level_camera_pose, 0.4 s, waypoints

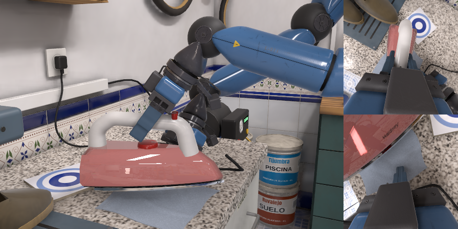R -15 329 764, -42 81 -42, -70 0 71, 0. L -65 191 672, -59 81 6, 9 0 100, 34. Camera 1208, 0 23 97, 100 1 0
R496582441458581458430500571000 L484548418441581506509500600034

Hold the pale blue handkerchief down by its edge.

R497583441458581459430500571000 L484549418441581506509500600000
